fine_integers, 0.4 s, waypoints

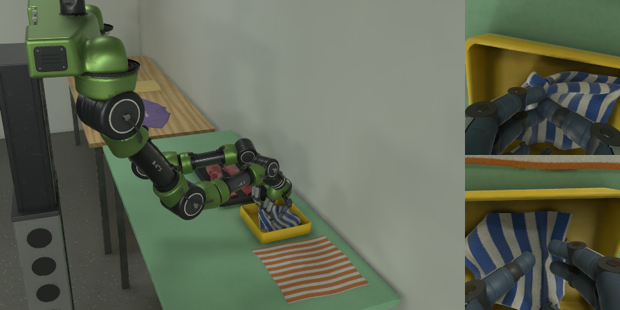R 659 40 63, 1 11 -99, -99 -11 -2, 13, tips 0 -16 146, 12 14 146, -12 14 147. L 651 126 64, 5 -11 -99, 99 13 3, 0, tips 0 4 142, 12 -6 145, -12 -3 144. Base. Camera -27 -1323 1014, 32 85 -43, 94 -34 3
65865,4004,6282,-22728,20366,1016,1284,0,-1582,14550,1151,1402,14624,-1151,1422,14668,65119,12618,6352,20052,22728,-817,0,0,402,14207,1151,-573,14550,-1151,-301,14397,0,0,0

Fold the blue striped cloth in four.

65719,2859,5742,-22781,20832,823,2603,0,-2179,14529,1152,2116,14613,-1152,2172,14663,65129,12629,6324,20053,22730,-819,0,0,-330,13875,1152,395,14124,-1151,248,14154,1,7,1
